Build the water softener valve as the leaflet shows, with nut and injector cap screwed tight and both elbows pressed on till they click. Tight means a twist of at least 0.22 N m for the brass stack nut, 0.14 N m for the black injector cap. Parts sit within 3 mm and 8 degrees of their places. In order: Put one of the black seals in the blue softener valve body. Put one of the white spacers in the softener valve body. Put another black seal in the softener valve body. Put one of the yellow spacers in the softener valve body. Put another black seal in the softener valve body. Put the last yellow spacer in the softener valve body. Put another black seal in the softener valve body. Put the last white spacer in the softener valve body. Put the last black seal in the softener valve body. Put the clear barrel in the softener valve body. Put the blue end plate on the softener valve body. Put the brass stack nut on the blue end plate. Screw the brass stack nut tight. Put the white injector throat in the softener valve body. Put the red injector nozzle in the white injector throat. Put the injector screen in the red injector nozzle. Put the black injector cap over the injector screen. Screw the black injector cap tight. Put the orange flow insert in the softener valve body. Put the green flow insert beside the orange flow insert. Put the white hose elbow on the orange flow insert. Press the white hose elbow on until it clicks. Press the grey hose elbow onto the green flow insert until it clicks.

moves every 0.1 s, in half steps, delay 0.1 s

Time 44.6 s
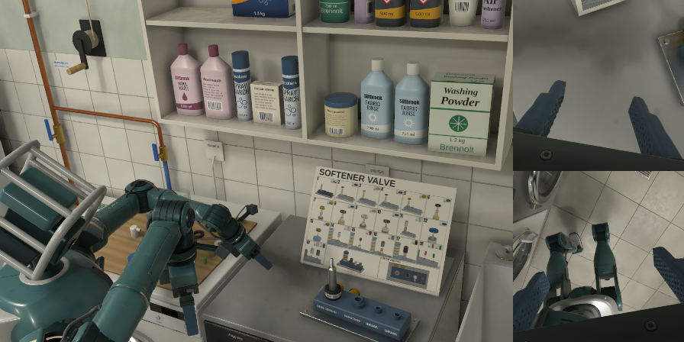C526 R451684479500600500520500402110e429643409 L483742605550583525546499411068e395701636

L419508590499468503500
L421508589499468503500
L422510591499466503500
L424510590499466503500
L424512592499466503500
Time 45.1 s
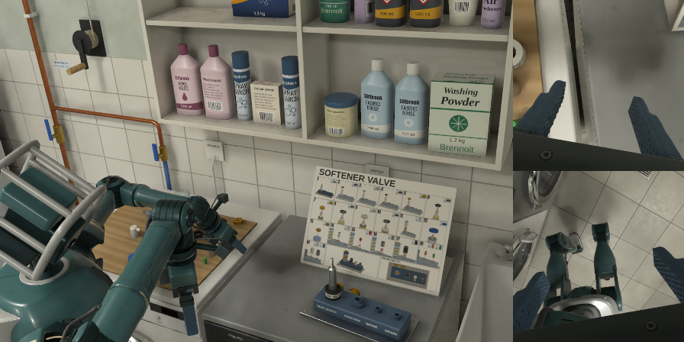C526 R451684479500600500520500402110e429643409 L462744628540584538570500428068e373699641

L424512592499466503500
L424514592499466503500
L424514592498466501500
L426514592498466501500
L429516593498466501500
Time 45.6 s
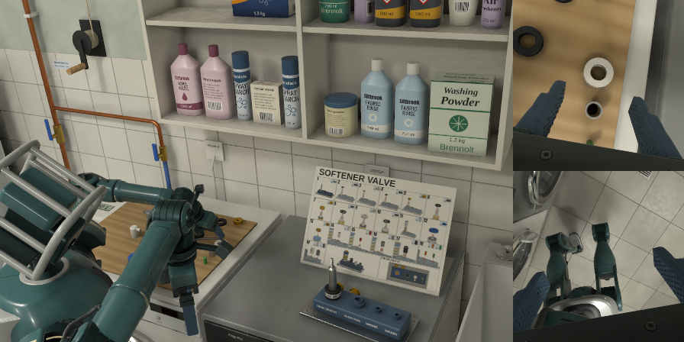C526 R451684479500600500520500402110e429643409 L442747652526585546588499452068e355695640

L429516593499466503500e461494492
L429518593499464503500e468498492
L430516590498466501500e476498493
L436518584500468500500
L445518572500472500500
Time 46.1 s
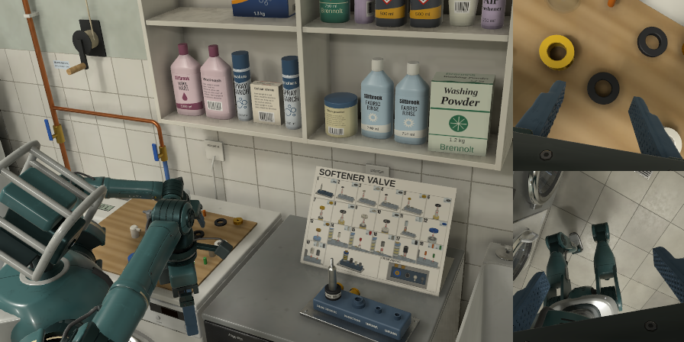C526 R451684479500600500520500402110e429643409 L424752676510586550598500482068e345692638

L457518558498478501500
L469514545500484500500
L483508525500490500500
L494504508
hold
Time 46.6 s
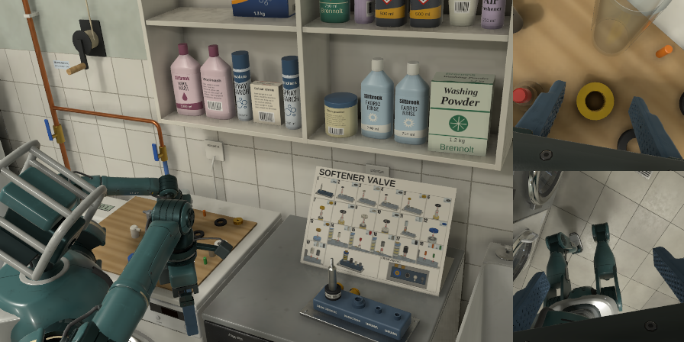C526 R451684479500600500520500402110e429643409 L413756690501586550600499500068e344692638

hold
hold
L502514499
L502528499
L500534500
L500528500502500499500
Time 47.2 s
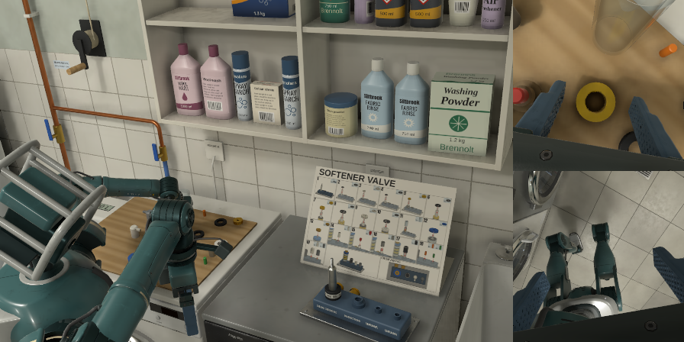C526 R451684479500600500520500402110e429643409 L414759690500587550600500500068e345692638

L499516498
L499506498
hold
L500500500500500500468
hold
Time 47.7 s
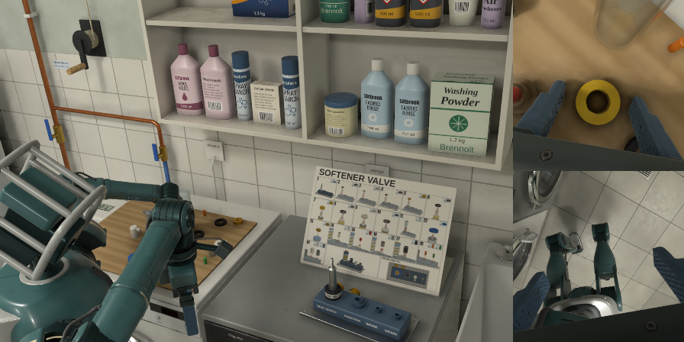C526 R451684479500600500520500402110e429643409 L414763690501586551600499500068e346692638

hold
hold
hold
hold
hold
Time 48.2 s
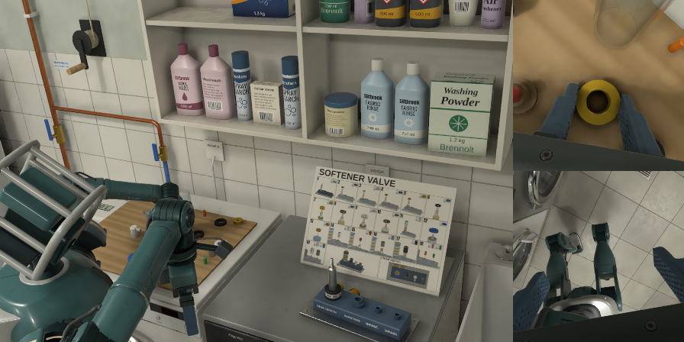C526 R451684479500600500520500402110e429643409 L414763690501586551600499500042e346692638

L500500500500500500493
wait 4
L506476494500502500500
L517454483500504500500
L539448461500510500500
L562456440500516500500
L577462429500518500500
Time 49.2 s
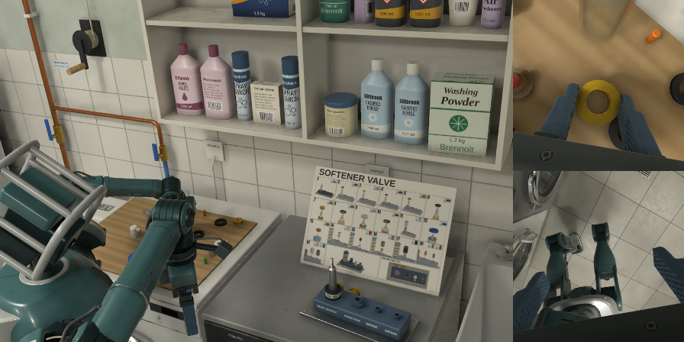C526 R451684479500600500520500402110e429643409 L419754684503586551600499495042e345692638

L579466423498518501500
L580468421498520501500
L581470423500520500500
L579472423500518500500
L579472423500518500500
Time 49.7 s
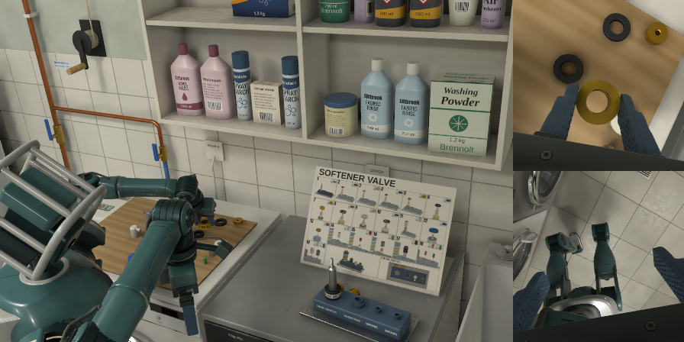C526 R451684479500600500520500402110e429643409 L440746664512586549598500478042e357695641

L580472421500520500500
L580472421500520500500e577504501
L578472422500520500500
L579472423500520500500
L578474422500520500500
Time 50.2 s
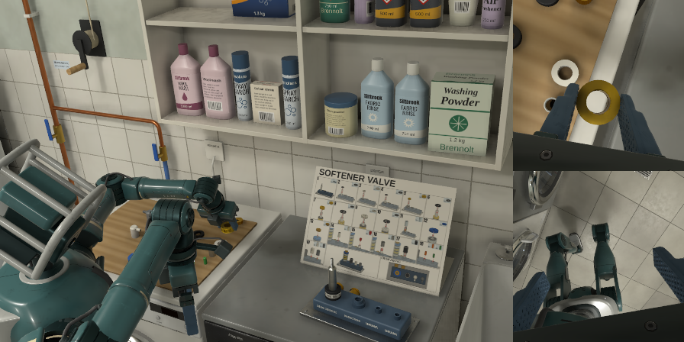C526 R451684479500600500520500402110e429642409 L460738644520586547592500461042e376697641

L580472421499518498500
L580474421499518498500e588496473
L578474422500520500500e581488472
L578474422500520500500
L578474422500520500500
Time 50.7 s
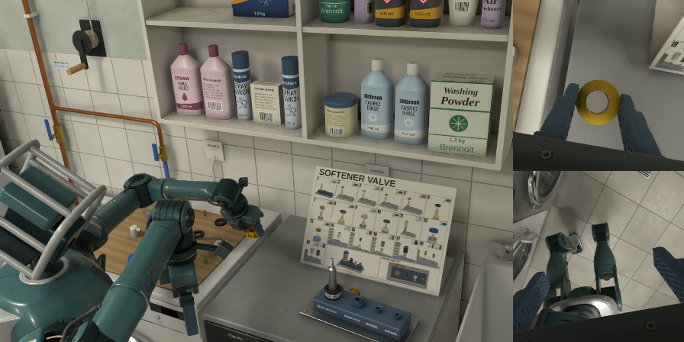C526 R451685479500600500520500402110e429643409 L481731624527586542584500446042e398697635

L580474419499520498500
L580474419499520498500
L580476421499520498500
L580476421500520500500
L580476419502520499500
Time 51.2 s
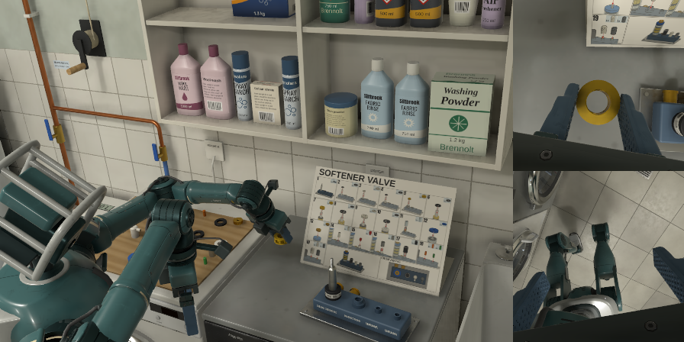C526 R451684479500600500520500402110e429643409 L502725603534587536574499432042e418694623

L580476419501520497500
L580478419499520498500
L578478422499520498500
L573480425499518498500
L564486435499516498500
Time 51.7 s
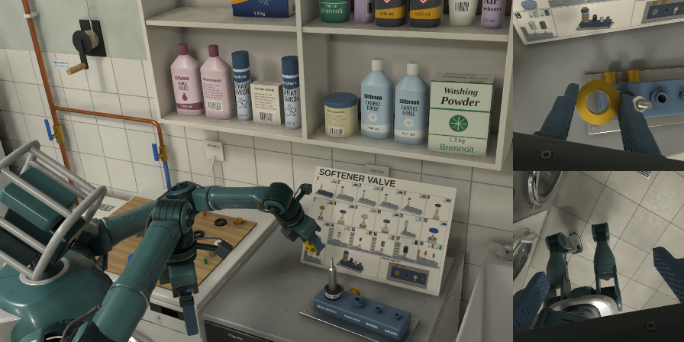C526 R451684479500600500520500402110e429643409 L522719582540587530560500420042e435690603

L547500454500512500500
L530512470502508499500
L517510488
L505504496
hold
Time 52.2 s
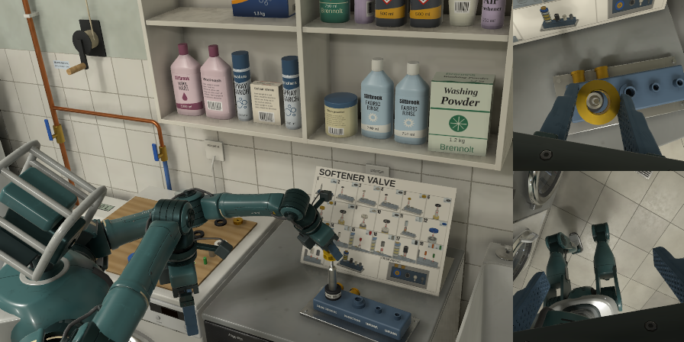C526 R451684479500600500520500402110e429643409 L531719573542586527554500416042e441688589

hold
L501520502
L500538500497500499500
L500544500
L501534502
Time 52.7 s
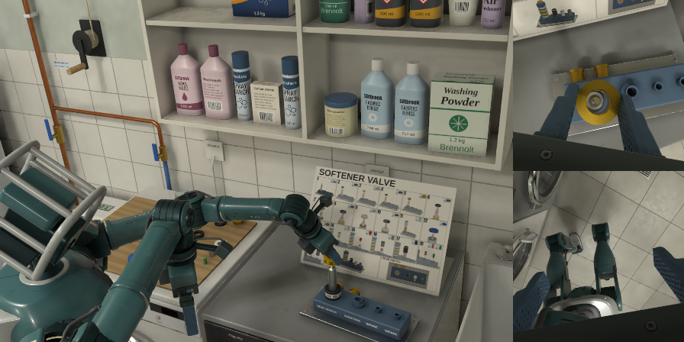C526 R451684479500600500520500402110e429643409 L531724573543586527554499416042e441691590

L500526500
L500524500
L498532501
L498544501
L500552500
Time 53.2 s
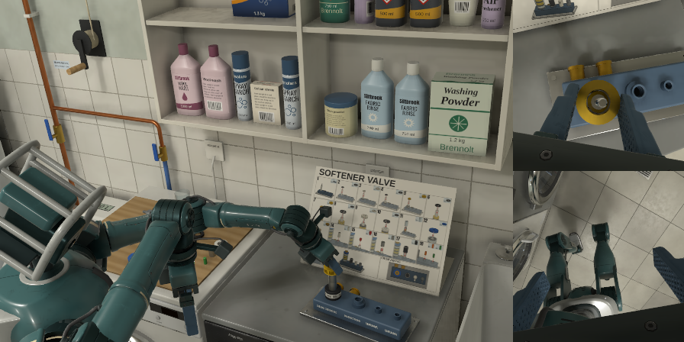C526 R451684479500600500520500402110e429643409 L531732573543586527554499416042e441695591

L500554500
L500550500
L500540500
L500524500
L500512500500500500514
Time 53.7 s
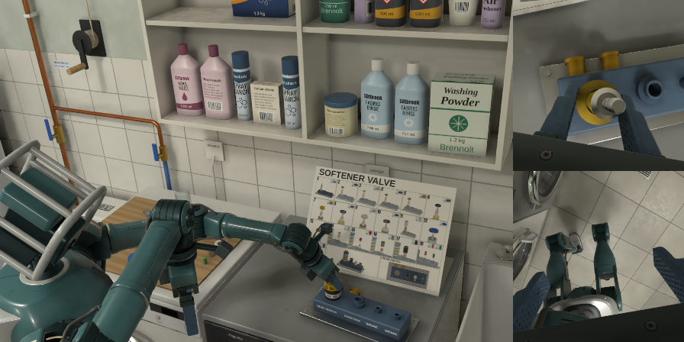C526 R451684479500600500520500402110e429643409 L531744573543586527554499416042e440701591

hold
hold
L500500500
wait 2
L483478489
L464456483501500502512
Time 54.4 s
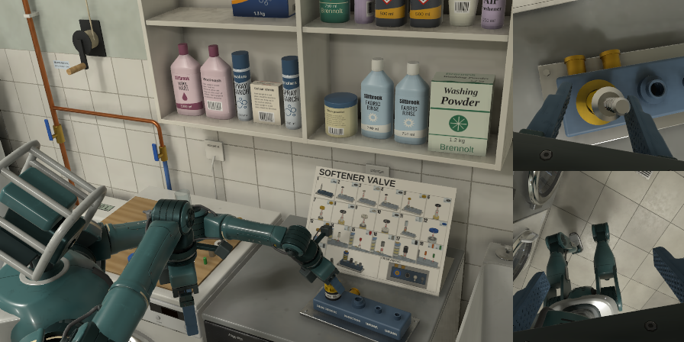C526 R451684479500600500520500402110e429643409 L531745573543586526554499416056e440702591

L446448498
L436458523
L431478556500500500500
L430494578
L432506592
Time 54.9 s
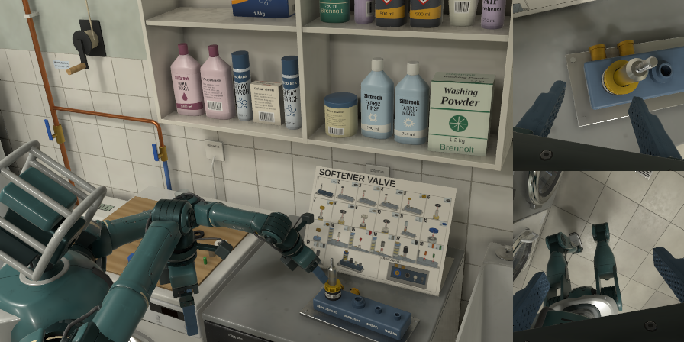C526 R451684479500600500520500402110e429643409 L518735576543586527554499416068e434698605

L436508595501502502500
L438512596
L440514595
L442516595498502501500
L443514596
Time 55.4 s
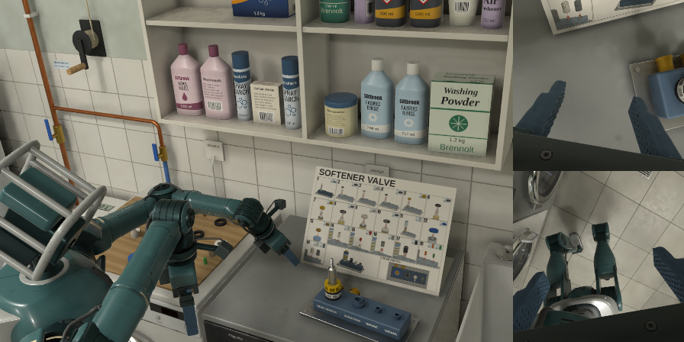C526 R451684479500600500520500402110e429643409 L501737600543586527553500415068e415700626

L443516598501502502500e417498546
L445516596e416490540
L445518596
L445518596500502500500
L445520596
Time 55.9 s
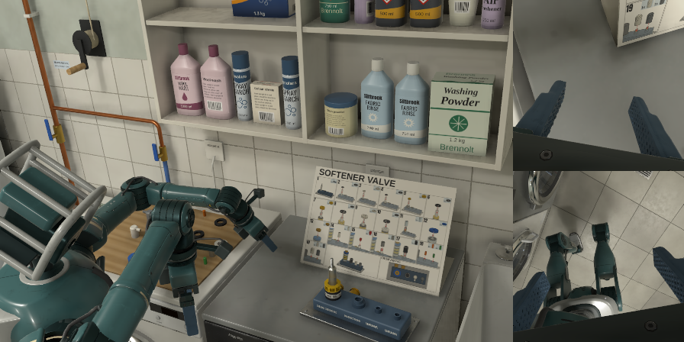C526 R451684479500600500520500402110e429643409 L487741625543586526552500414068e393700637

L445520598
L445518598
L447518597500502500500
L447520597
L447522597500502500500
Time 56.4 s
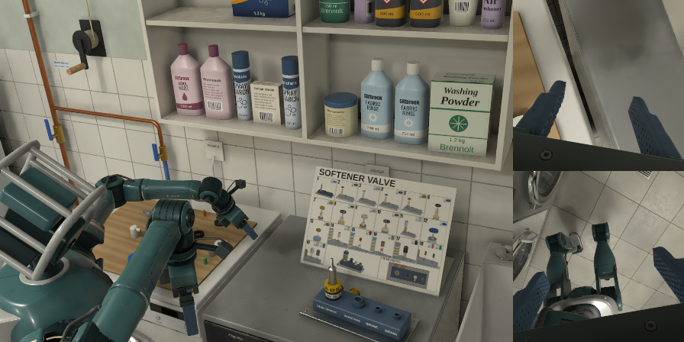C526 R451684479500600500520500402110e429643409 L472747650544586525550500414068e373699641

L446522595
L447522597
L447524597500502500500
L448524594
L452522587
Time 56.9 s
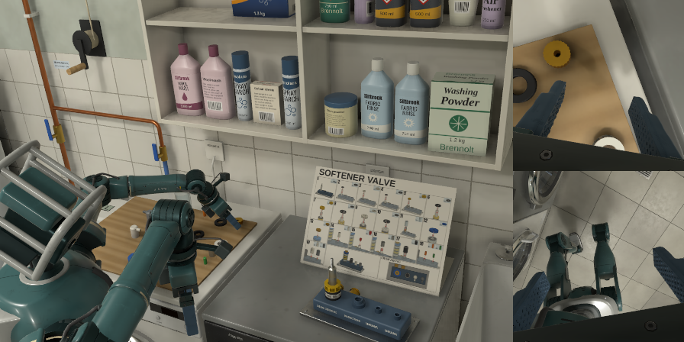C526 R451684479500600500520500402110e429643409 L459752675544586524549500413068e362697641

L460522573
L468520560503500501500
L476518547
L488510525
L494504508
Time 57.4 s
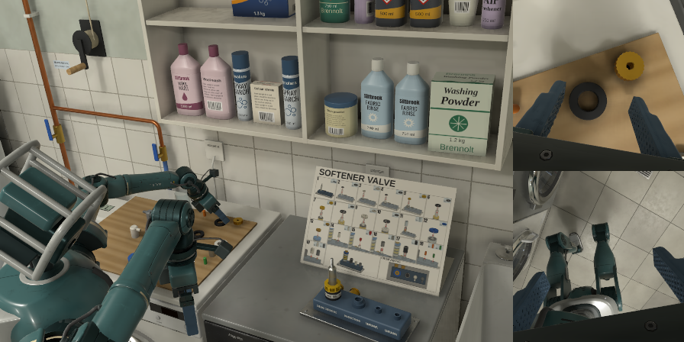C526 R451684479500600500520500402110e429643409 L449758693544586525548501412068e361698641

hold
L500500500500500500500
hold
hold
L502508499
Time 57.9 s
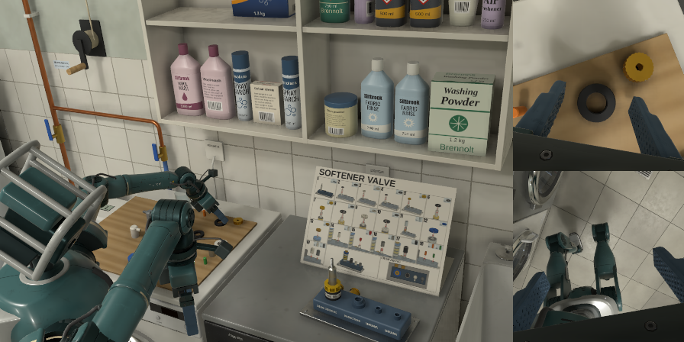C526 R451684479500600500520500402110e429643409 L448759695544586525548501412068e362698641

L501518497
L499522498
L500520500
hold
L500506500
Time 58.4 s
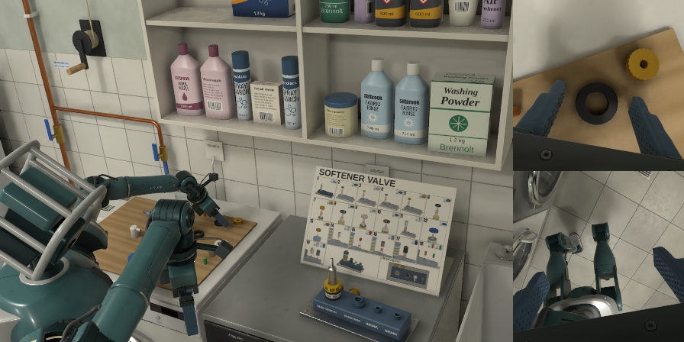C526 R451684479500600500520500402110e429643409 L448763694544586525548501412068e362698641

hold
L500500500500502500468
hold
hold
hold
hold
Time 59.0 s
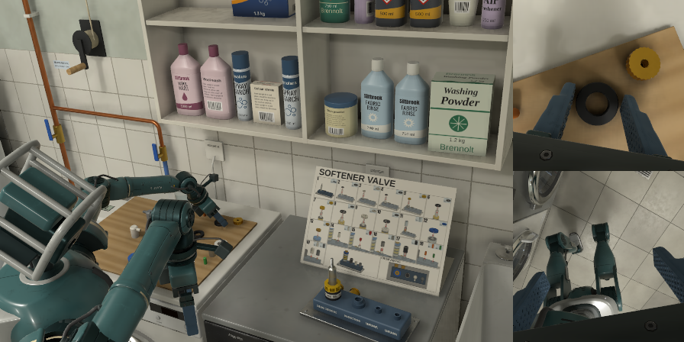C526 R451684479500600500520500402110e429643409 L448763694544586524547501412045e362699641

hold
hold
hold
hold
L500500500500500500497
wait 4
L504476494
L512454481
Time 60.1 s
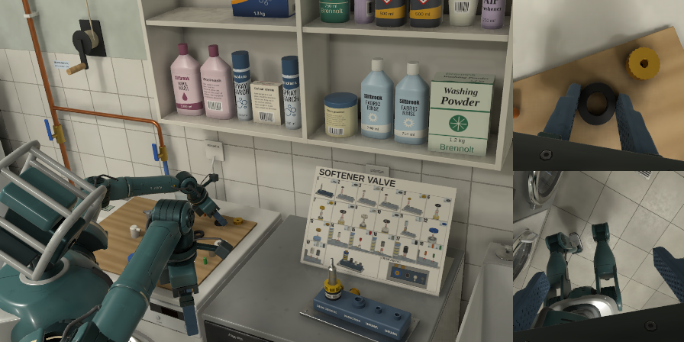C526 R451684479500600500520500402110e429643409 L448763694544586525547501412038e362699641

L529446456
L548454432
L558462418500502500500
L561464413
L561466413498502501500
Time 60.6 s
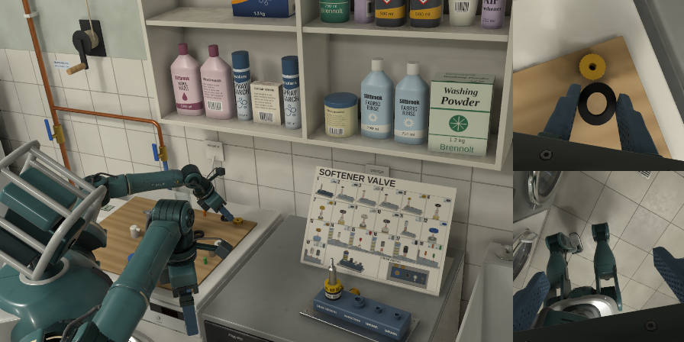C526 R451684479500600500520500402110e429643409 L457751682544586525547501412038e363698641

L561468413498502501500e539500501
L562470410500504500500e542500500
L560468411e546498499
L560470411500502500500
L561468413498502501500
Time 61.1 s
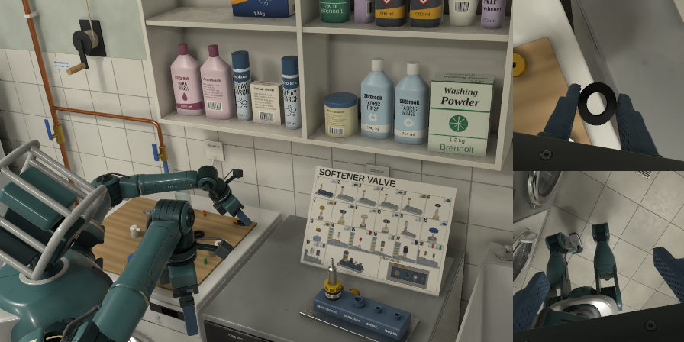C526 R451685479500600500520500402110e429643409 L473743659545586523545501411038e373698641

L560472411
L562470410500502500500
L562470410500504500500
L562472410
L560472411
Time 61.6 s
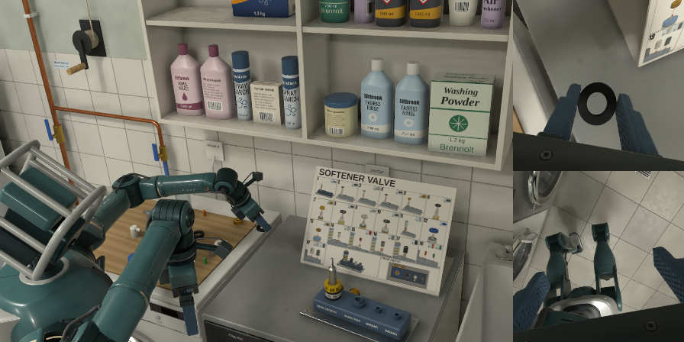C526 R451684479500600500520500402110e429643409 L489735636545587522544500410038e391698638

L560472411499502498500e577486467
L562472410
L561474413500502500500
L560474411500502500500
L562472410500504500500
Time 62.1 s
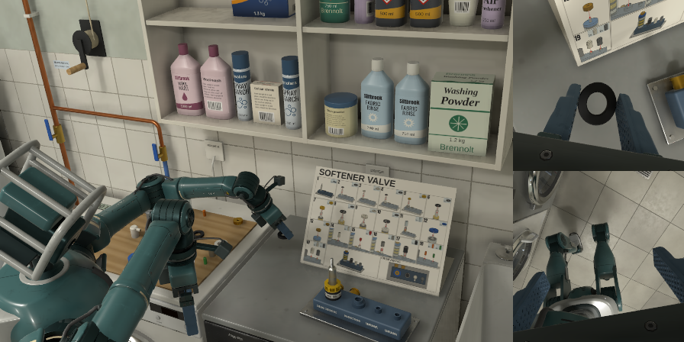C526 R451684479500600500520500402110e429643409 L504728613546587521542500409038e411696629

L560474411
L562474410
L560476411500502500500
L559476414
L554478419501502497500
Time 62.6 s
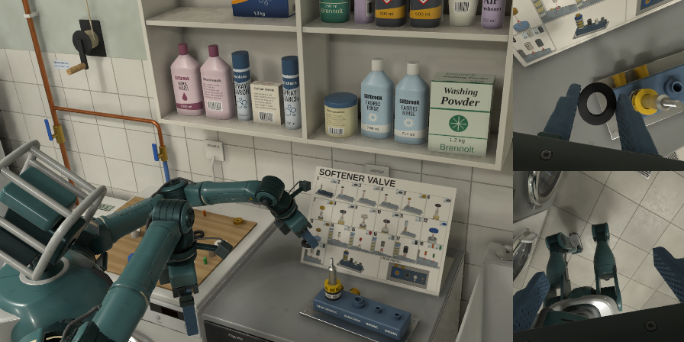C526 R451684479500600500520500402110e429643409 L520721590545587520540500408038e430692611

L549484428501502497500
L536498447
L524512466
L512512485
L504504494
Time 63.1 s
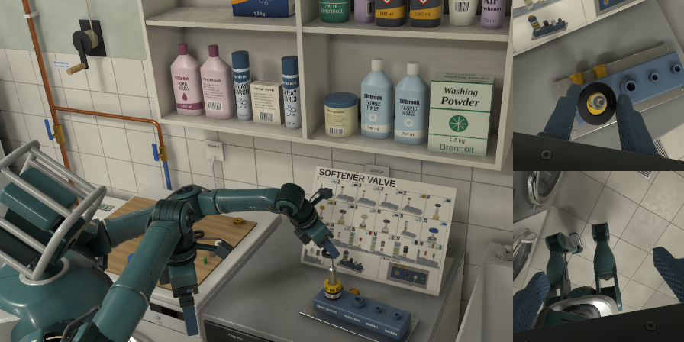C526 R451684479500600500520500402110e429643409 L531719574546587520539500408038e439689594

hold
hold
L500518500
L498534501
L498540501
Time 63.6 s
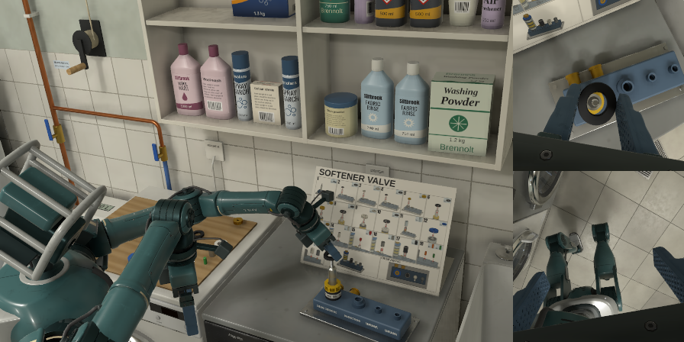C526 R451684479500600500520500402110e429643409 L532721573546586519539500408038e440689593

L500532500
L500526500
L500520500498502501505
L501522502
L500528500500500500500
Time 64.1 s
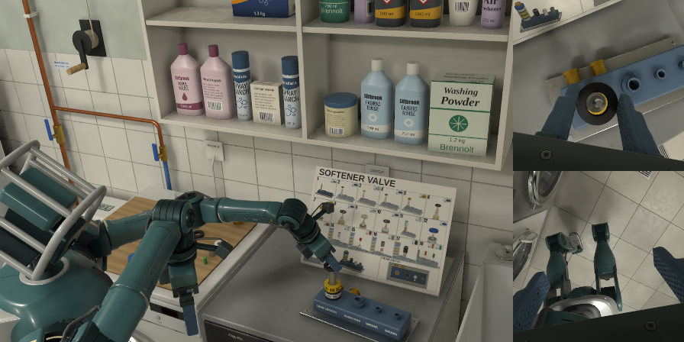C526 R451684479500600500520500402110e429643409 L532729573546587519539500408041e439694594

L500538500
L500544500
L500544500
L500536500
L500524500
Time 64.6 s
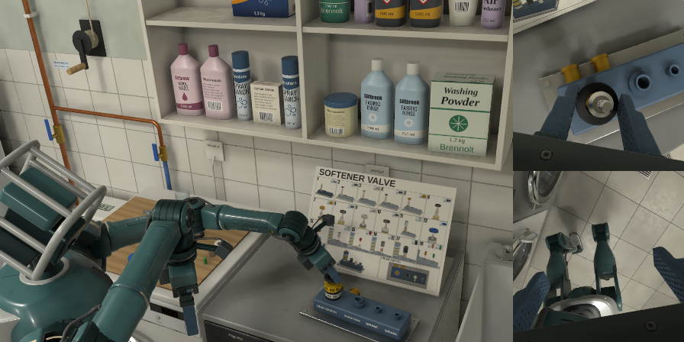C526 R451684479500600500520500402110e429643409 L532738573546587519539500408042e439698595

L500512500500500500514
hold
hold
hold
hold
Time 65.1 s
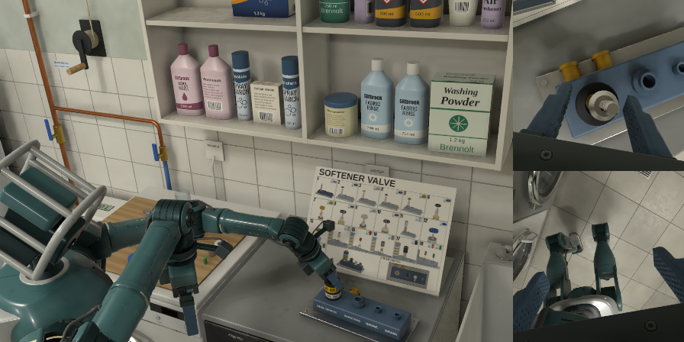C526 R451684479500600500520500402110e429643409 L532742573546587519539500408056e439700595

hold
L468486492500498500512
L435472489500496500500
L408464505499490503500
L400466524499482503500
L400474548498474505500
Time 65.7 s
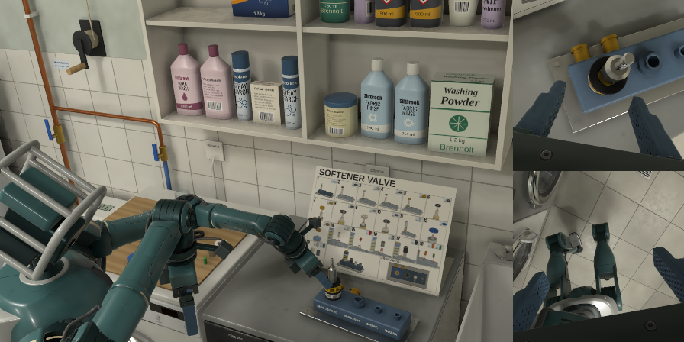C526 R451684479500600500520500402110e429643409 L521737572546587520542499409068e434699604

L404482565498470505500
L407490579498466505500
L410498582496462506500
L411504584496460508500e436498559
L410506582496460506500e436496552
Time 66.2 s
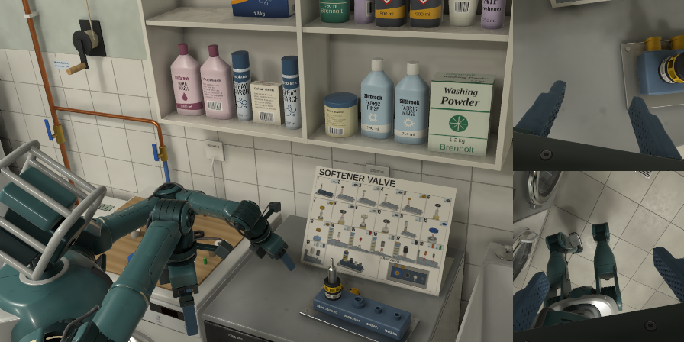C526 R451684479500600500520500402110e429643409 L496733588537588529564499423068e421698621

L407510579496460506500
L404512578496460506500
L402516572496460506500
L400518567495460504500
L397520562495460504500
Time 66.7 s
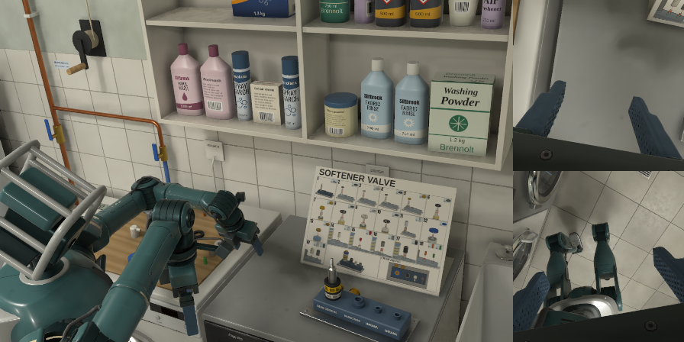C526 R451684479500600500520500402110e429643409 L473735608522591536586499450068e402698634

L395520558495462504500
L393522550495462504500
L391522545494464502500
L388524537494464502500
L389526533496464501500
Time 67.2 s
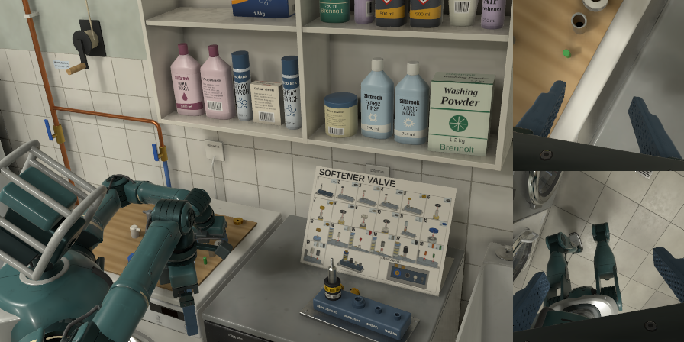C526 R451684479500600500520500402110e429643409 L445741622508593536598499482068e377698641

L390526526496466501500
L389528522496468501500
L387530516494470502500
L389532511496472501500e395474471
L400532505496474499500e401478465
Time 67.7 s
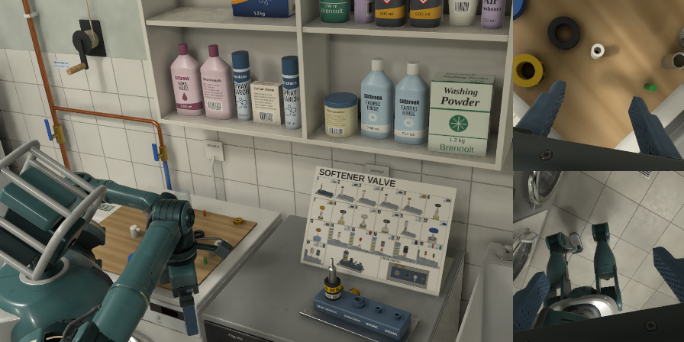C526 R451684479500600500520500402110e429643409 L416748629497594533599499511068e349692639

L415532500496478499500
L434532498498484501500
L455530499498490501500
L477518500
hold
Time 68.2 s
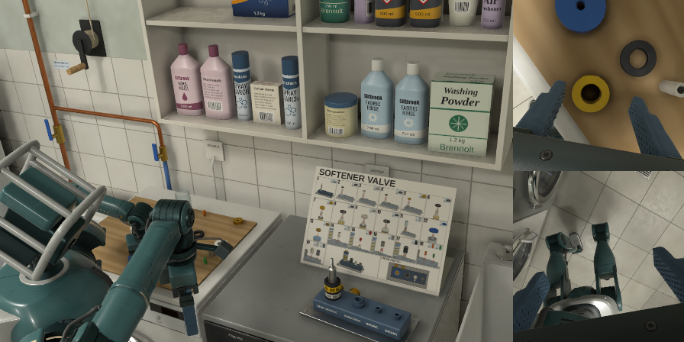C526 R451684479500600500520500402110e429643409 L396757629492595530596499528068e330687631

L499500498
hold
L502502499
L501512502
L500524500
L500528500502498499500
